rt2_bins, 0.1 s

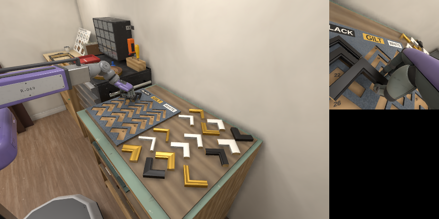R 686 110 76, 2 -2 -100, 79 -61 3, 16, tips 17 29 124, 20 62 122, 4 59 123, -9 32 78, -18 32 70. Base. Camera 327 -710 590, 51 65 -57, 79 -61 1

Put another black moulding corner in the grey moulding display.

0 127 136 123 128 128 128 250 128 128 128 128 128 128 128 128 128 128 128 128 128 128 128 128 128 128
